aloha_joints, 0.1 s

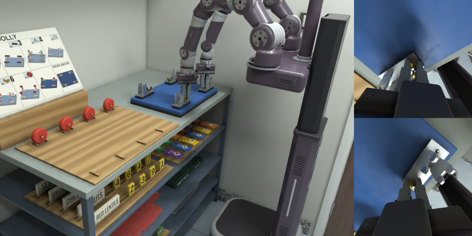R joints -11 42 38 83 -1 18 59, 442 -113 68, 1 0 -100, -73 -69 0, 14. L joints -14 42 37 81 0 19 -33, 443 97 68, 0 0 -100, -72 -69 0, 14. Torso joints 860. Base. Camera -250 1433 634, 44 -80 -42, -86 -50 5
[-0.236, 0.737, 0.651, 1.416, 0.003, 0.337, -0.574, 0.15, -0.199, 0.725, 0.656, 1.443, -0.017, 0.308, 1.029, 0.15, 0.860, 0.000, 0.000, 0.000]

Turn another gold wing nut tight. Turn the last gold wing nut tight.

[-0.236, 0.740, 0.651, 1.413, 0.000, 0.339, -1.086, 0.11, -0.198, 0.724, 0.659, 1.446, -0.005, 0.302, 1.531, 0.11, 0.860, 0.000, 0.000, 0.000]
